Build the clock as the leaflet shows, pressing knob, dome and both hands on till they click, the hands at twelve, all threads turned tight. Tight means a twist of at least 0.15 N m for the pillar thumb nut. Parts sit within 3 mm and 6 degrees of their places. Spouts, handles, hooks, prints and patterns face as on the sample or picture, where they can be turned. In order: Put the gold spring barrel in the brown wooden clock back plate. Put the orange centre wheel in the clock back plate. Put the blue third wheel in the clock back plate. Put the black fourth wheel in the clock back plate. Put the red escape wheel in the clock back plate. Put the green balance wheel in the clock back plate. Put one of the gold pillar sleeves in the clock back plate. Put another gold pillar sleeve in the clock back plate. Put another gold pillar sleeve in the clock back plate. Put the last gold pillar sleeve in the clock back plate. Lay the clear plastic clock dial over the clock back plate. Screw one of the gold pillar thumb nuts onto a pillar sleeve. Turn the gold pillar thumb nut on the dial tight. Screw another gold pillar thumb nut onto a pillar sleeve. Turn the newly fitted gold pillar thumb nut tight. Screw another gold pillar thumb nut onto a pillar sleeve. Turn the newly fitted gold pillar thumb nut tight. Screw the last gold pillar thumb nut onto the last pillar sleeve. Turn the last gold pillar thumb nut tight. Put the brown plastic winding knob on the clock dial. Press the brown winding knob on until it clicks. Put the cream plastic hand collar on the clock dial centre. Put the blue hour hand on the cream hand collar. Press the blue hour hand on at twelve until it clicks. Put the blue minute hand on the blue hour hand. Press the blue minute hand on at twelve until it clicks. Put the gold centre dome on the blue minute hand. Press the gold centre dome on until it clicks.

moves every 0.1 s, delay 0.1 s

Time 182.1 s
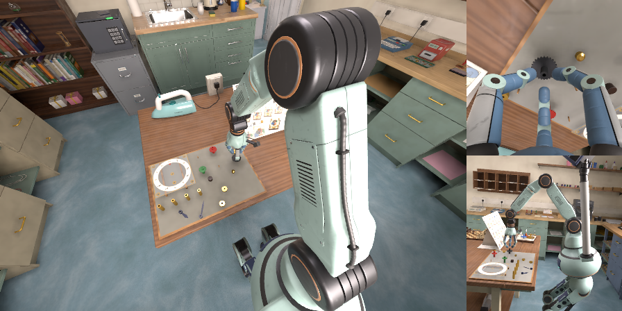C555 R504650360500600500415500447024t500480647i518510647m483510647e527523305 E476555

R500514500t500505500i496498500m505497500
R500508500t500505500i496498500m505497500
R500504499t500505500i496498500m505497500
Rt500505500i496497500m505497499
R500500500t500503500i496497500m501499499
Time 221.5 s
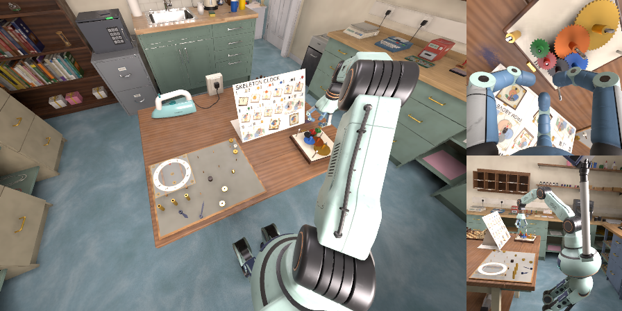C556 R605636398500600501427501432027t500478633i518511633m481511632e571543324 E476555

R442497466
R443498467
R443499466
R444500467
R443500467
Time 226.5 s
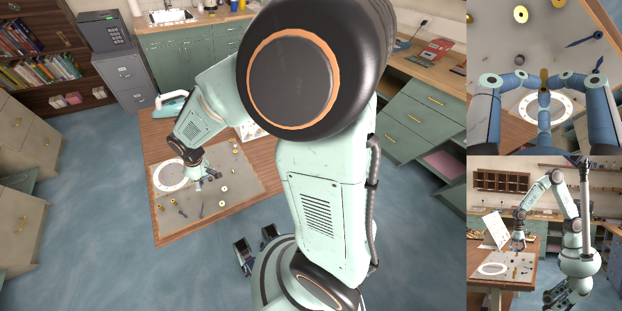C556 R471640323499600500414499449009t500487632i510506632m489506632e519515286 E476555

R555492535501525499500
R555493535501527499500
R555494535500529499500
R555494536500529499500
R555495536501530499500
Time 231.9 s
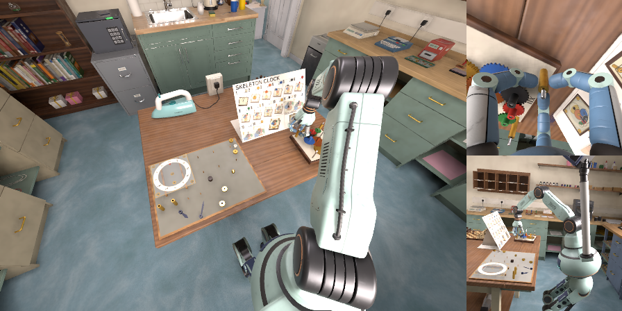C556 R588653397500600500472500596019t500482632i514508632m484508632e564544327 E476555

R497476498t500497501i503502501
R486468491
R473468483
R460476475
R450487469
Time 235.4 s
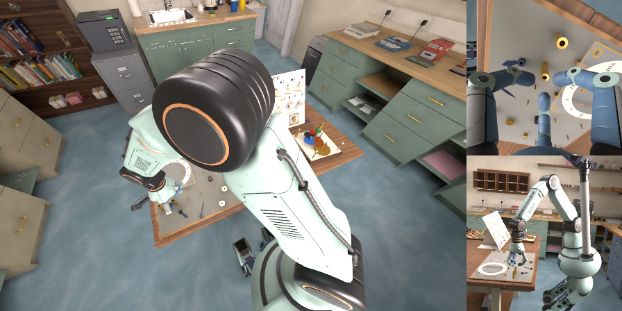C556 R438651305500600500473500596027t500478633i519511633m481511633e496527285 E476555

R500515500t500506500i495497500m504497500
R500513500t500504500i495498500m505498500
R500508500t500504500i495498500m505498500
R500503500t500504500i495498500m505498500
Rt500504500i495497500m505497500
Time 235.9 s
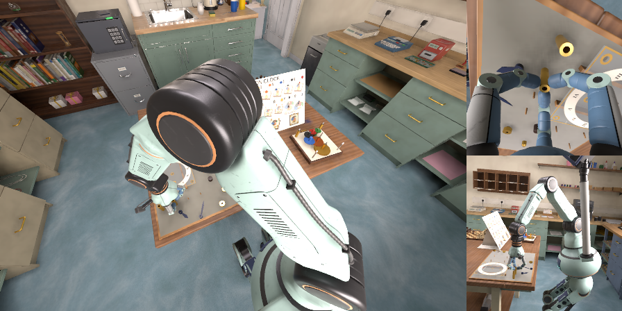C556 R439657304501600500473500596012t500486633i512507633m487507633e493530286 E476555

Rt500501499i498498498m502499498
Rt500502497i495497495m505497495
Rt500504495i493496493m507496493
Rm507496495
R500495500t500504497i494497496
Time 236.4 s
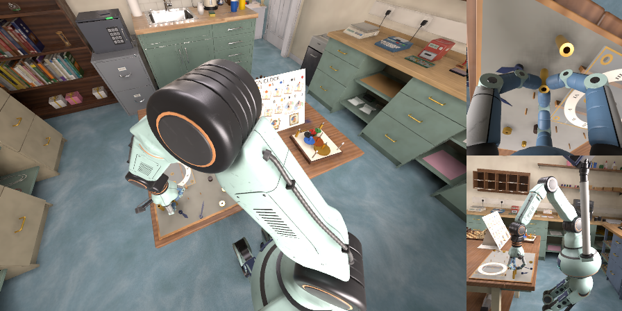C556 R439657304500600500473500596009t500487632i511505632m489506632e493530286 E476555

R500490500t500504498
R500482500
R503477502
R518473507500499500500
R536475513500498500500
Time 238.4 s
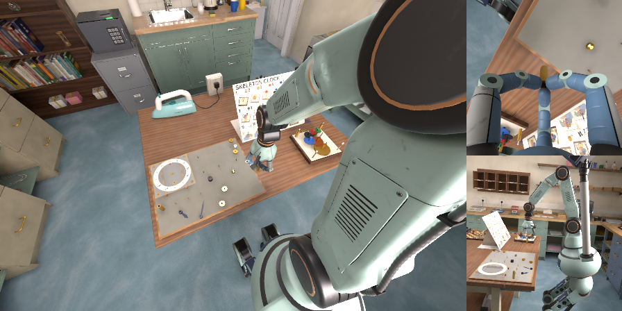C556 R530634336499600500446499584008t500487632i510505632m490506632e540508278 E476555

R560497522500493499500
R561497523500493499500
R561498523500494499500
R560498522500494499500
R561498522500494498500
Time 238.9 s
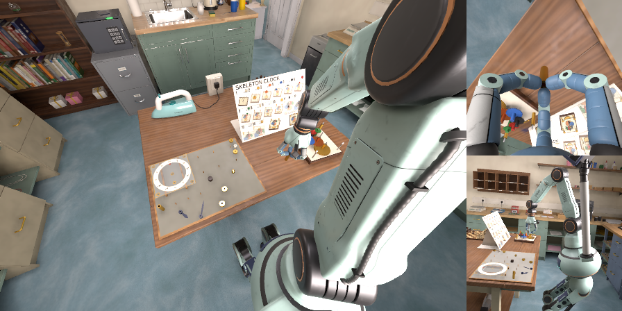C556 R562633348499600500436499577008t500487632i510506632m489506632e547510287 E476555

R560498522500494498500
R562499523500494499500
R561500523500494499500
R560500522500495499500
R560500522500495499500
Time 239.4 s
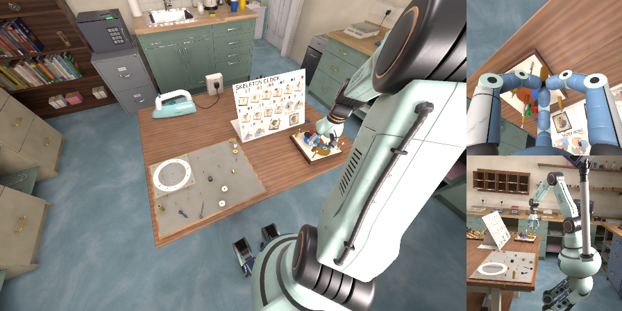C556 R595631359499600499427500569008t500487632i510506632m489506632e560517299 E476555

R560501521501495499500
R561503522501496499500
R558505521500497499500i495498497
R546510517500498499500
R532513511
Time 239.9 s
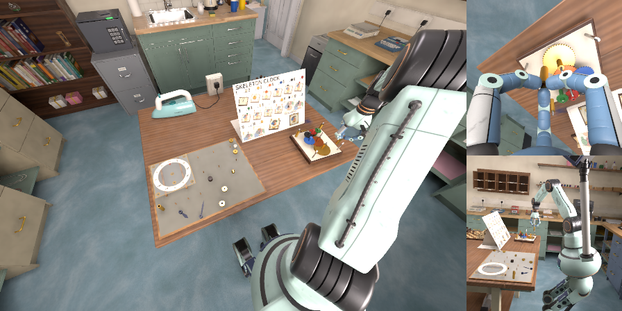C556 R628632370499600499422500562008t500487632i510506632m489506632e579531311 E476555

R516509506
R504503502
hold
hold
R499504498
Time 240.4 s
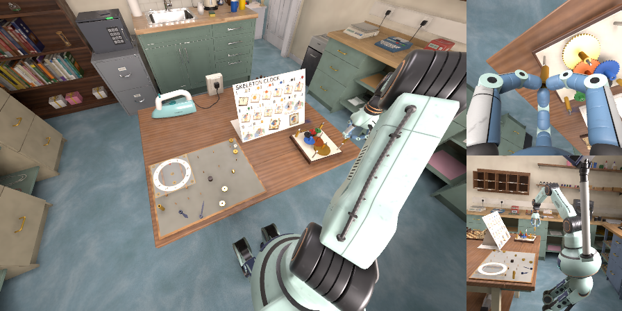C555 R637635373500600500421500562008t500487632i510506632m489505632e585537314 E476555

R499506496
R499508498
R500510501
R500509502i496497497m506497497
R499504500
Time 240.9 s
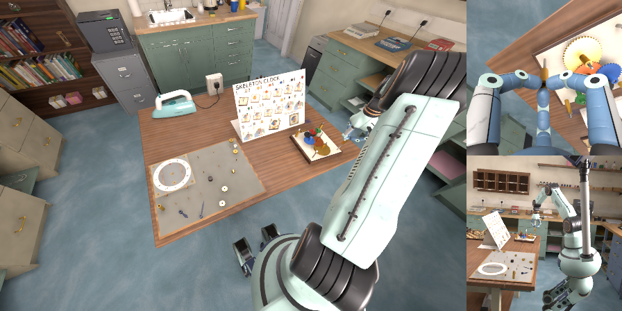C556 R637638372500600500421500562008t500487632i510506632m489505631e585537314 E476555

hold
hold
R500500500500499500500
hold
hold
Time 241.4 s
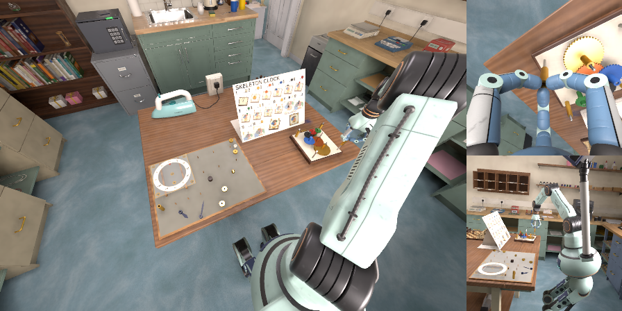C556 R637639372500600500421500561008t500487632i510506632m489505632e585538314 E476555

R499512500
R499524501
R500527501
R500524500
R500518499
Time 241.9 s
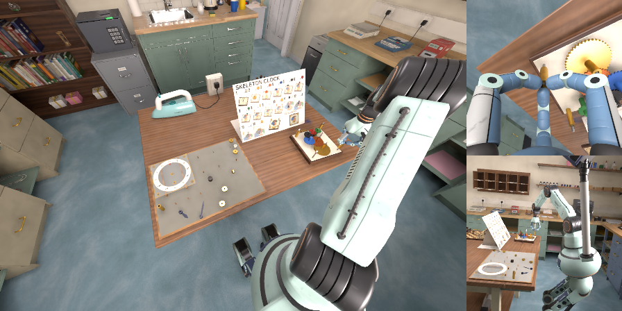C556 R636647373500600500421500561008t500487632i510506632m489505632e586541316 E476555

R500512499
R500509499
Rt500504498i496496498m507498497
Ri494496497m507497497
hold
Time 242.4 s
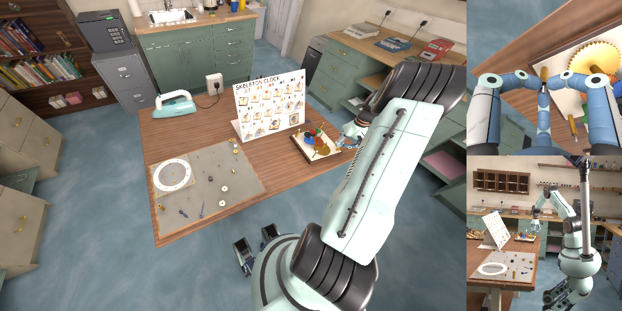C555 R637651373501600500421500561008t500488631i510506631m489506631e588543318 E476555

Rt500503499i495497498m505498498
R500504500500499501500t500501499i498499499m502499499
R500500500499498501500t500499500i501500500m499500500
R500499500499498500500t500497500i503502500m497502500
R499500500500499500500t500495500i504502500m496502500
Rt500496501i504502501m497502501
R500499500t500497501i503502501m498502501
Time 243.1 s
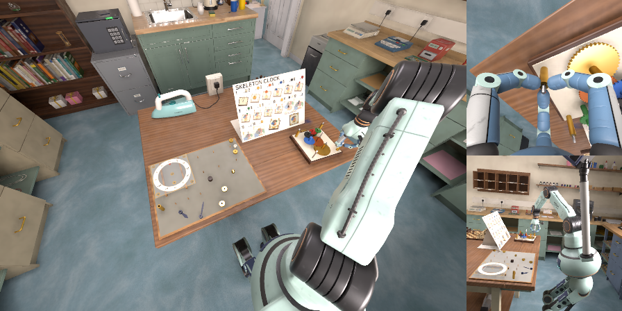C556 R636651373500600500420500559014t500485631i512507631m486507631e587543318 E476555

Rt500498501i503502501m498502501
Rt500498501i502501501m498502501
R500493500t500496501i504502501m497503501
R499481499m497502501
R488475495
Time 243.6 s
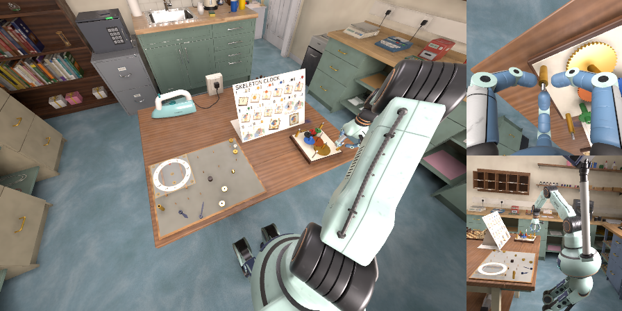C556 R636648373500600500420500559024t500480632i517510632m483510632e587542317 E476555

R468478488
R451484483
R443491480
R441496479
R441498479
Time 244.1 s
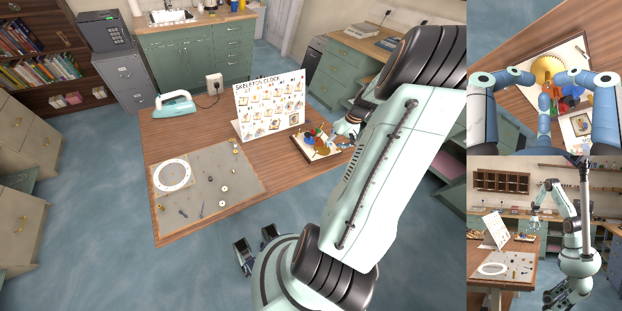C556 R615639365500600500420500560027t500478633i519511632m481511632e574528310 E476555

R440499478
R441499479
R442500479
R440500479
R441500479
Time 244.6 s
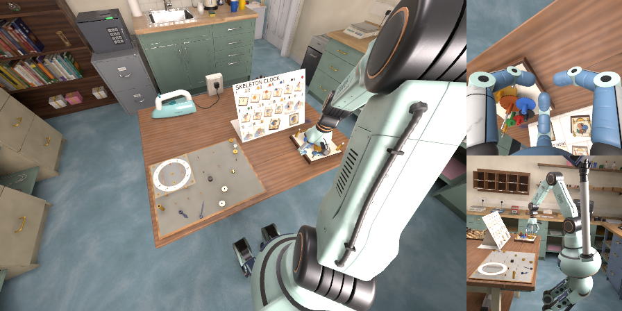C556 R582639354501600500420501560027t500478633i519511632m481511632e556516299 E476555

R441501479500500501500
R441501479
R441501479
R441502480
R440502480
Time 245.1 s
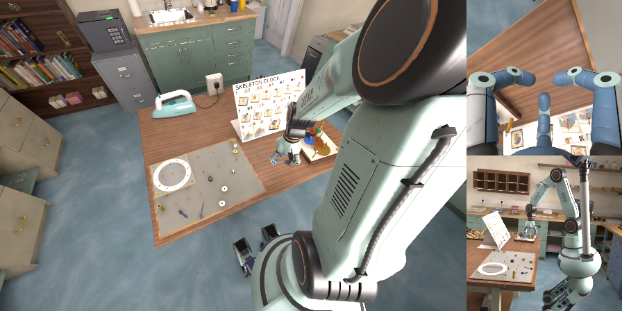C556 R549640342501600500420501560027t500478633i519511632m481511632e544511288 E476555

R439502480500501501500
R440502479
R441502479
R439503480
R439503480
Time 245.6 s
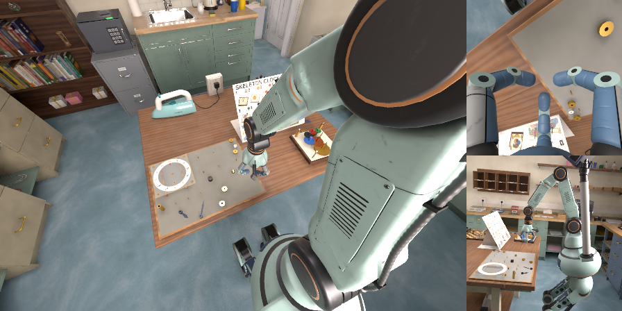C556 R517641331501600500420501561027t500478633i519511633m481511632e537509282 E476555

R439503480
R439504480
R439505480
R440504479
R439504479
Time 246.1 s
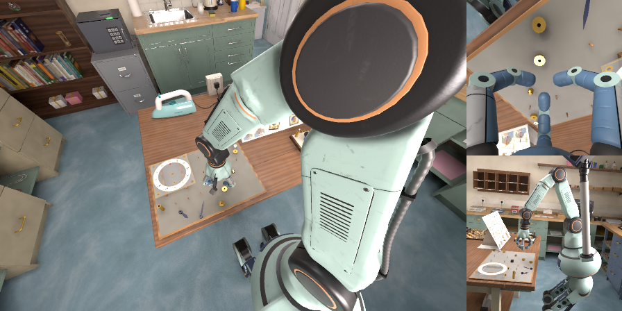C556 R484643319501600500420501561027t500478633i519511633m481511632e526512283 E476555

R440505480500500502500
R439506480
R439507480
R439507480
R440508480
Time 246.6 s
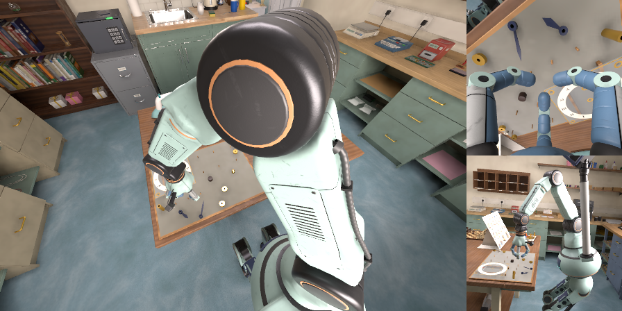C556 R452645308501600500420500561027t500478633i519511633m481511632e508519284 E476555

R442510480500501501500
R452511484
R466510489
R480508494
hold
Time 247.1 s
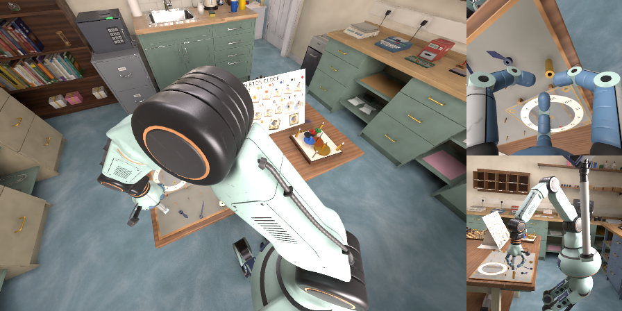C556 R427650299500600500421500561027t500478633i519511633m481511632e491530283 E476555

R499501500
hold
hold
R499507500t500506500i496498500m504498500
R499514500
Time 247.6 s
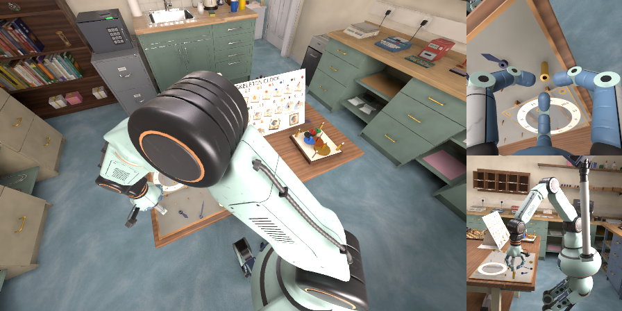C556 R426651299500600500421500561027t500478633i519511632m481511632e489531282 E476555

R500517500t500505500i496498500m504498500
R501515500t500504500i496497500m504498500
R500509500t500504500i496497500m504498500
Ri496497500m504497500
Rt500504500i495498500m504497500
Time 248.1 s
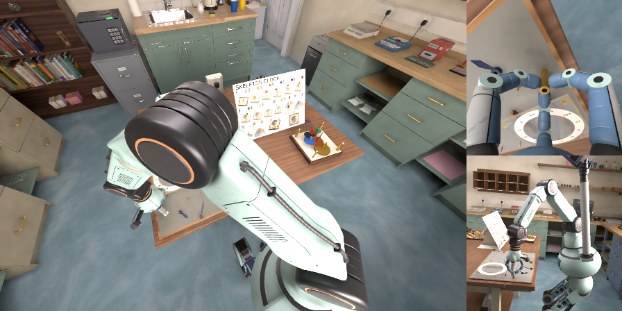C556 R426658299500600500421500561012t500487633i513507633m487508633e486535284 E476555

Rt500500499i499500499m501499499
Rt500502498i497498497m503498497
Rt500504497i494497495m506497495
Rt500505497i493496495m507496495
R500496500
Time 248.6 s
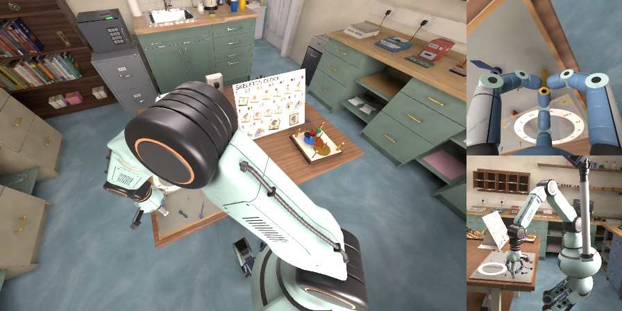C556 R426658299500600500421500561009t500488632i511506632m488506632e486535284 E476555

R500490500
R500481500
R504475501
R520472507
R537474514
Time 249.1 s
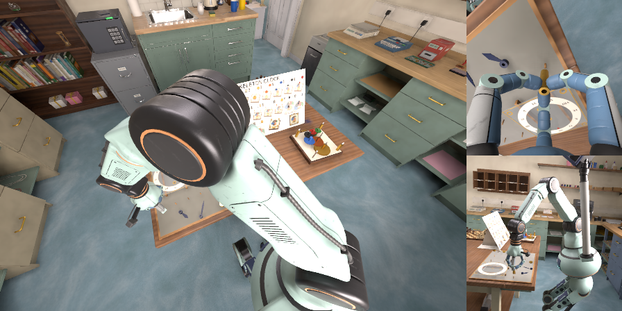C556 R428649300500600500421500561008t500488632i511506632m489506632e490531283 E476555

R551479519
R557486521
R559489522
R560491522
R560492521
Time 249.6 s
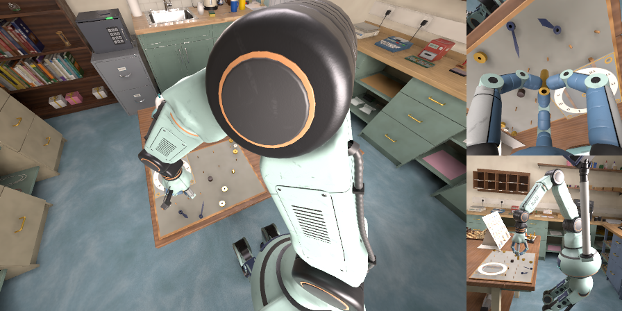C556 R456640310499600500421499561008t500488632i511506632m489506632e511517283 E476555

R561492522
R561493522
R560494522
R561494522500500498500
R561494522i495497497m507497496
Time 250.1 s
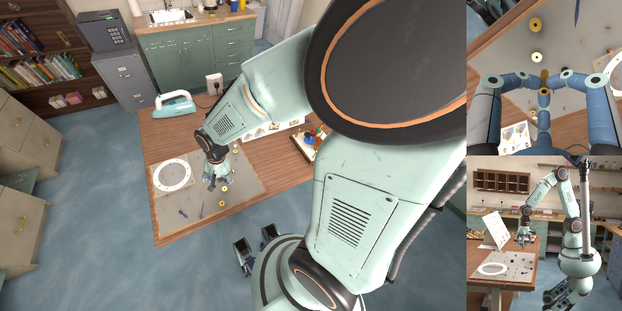C556 R490636322499600500421499561008t500488632i511506632m489506632e529510280 E476555

R560495522
R560495522
R561495523500501499500
R560496523
R560497522
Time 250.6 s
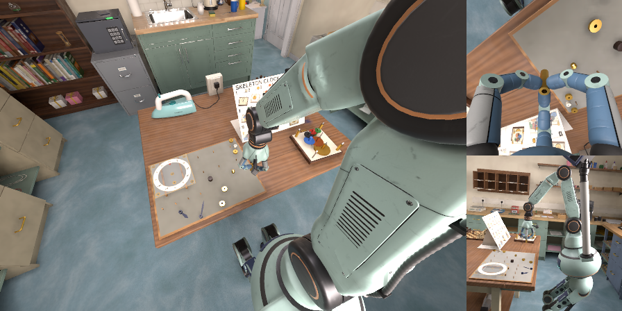C556 R522633333498600500421499562008t500488632i511506632m489506632e539507276 E476555

R561497522500500498500
R561497523
R561497523
R561498523
R561498523
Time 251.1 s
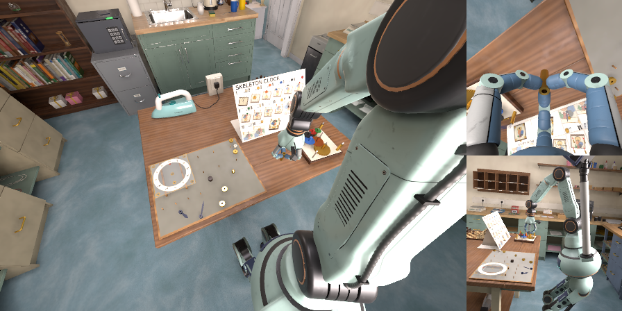C556 R556631345499600500421499562008t500488632i511506632m489507632e544509282 E476555

R561499523
R562500523
R563502523
R559504522
R548509518
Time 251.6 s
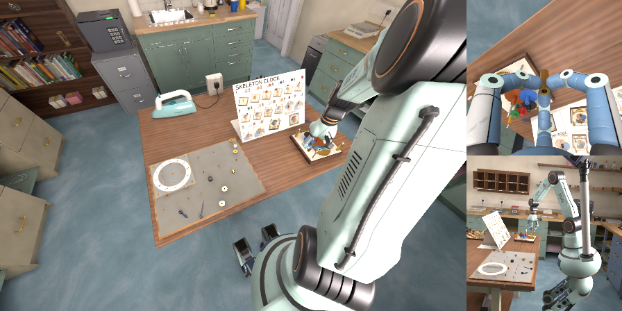C556 R589631357499600500421499561008t500488632i511506632m489507632e555514295 E476555

R533513513
R517510507
R505504502
hold
hold
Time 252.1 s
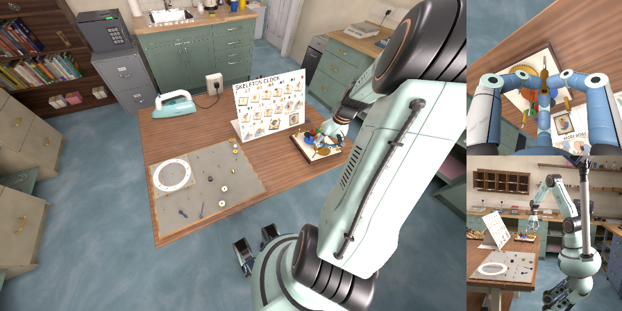C556 R601635361500600500421500562008t500488632i511506632m489507632e563520303 E476555

R500503499
R500505497
R500506499
R500506502
R500505502
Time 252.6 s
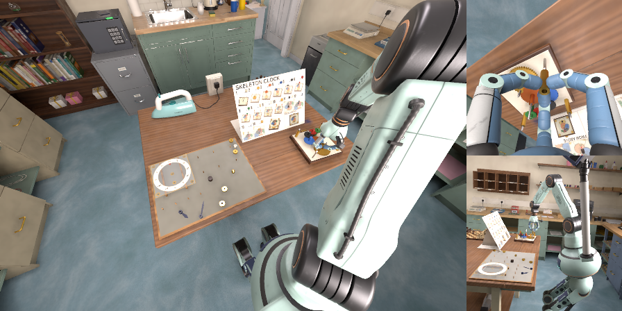C555 R601637361500600500421500562008t500488632i511506632m489507632e564520303 E476555

R500504500
hold
hold
hold
R499509500
